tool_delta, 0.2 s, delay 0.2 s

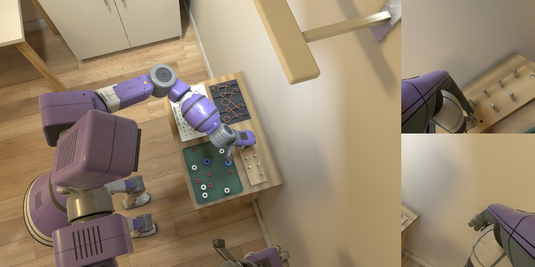R 157 896 -40, 0 100 0, 96 0 27, 96, tips 15 -12 123, 21 106 124, 4 106 125, -13 107 122. L 181 1238 371, 0 100 0, -96 0 -28, 0, tips 15 -36 124, 17 -54 126, 7 -43 70, -10 -40 62. Base. Camera 1298, 0 94 33, 100 0 0

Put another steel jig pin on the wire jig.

R500500500 L430523472500500500501t502488497i502513495m500500495r500499495
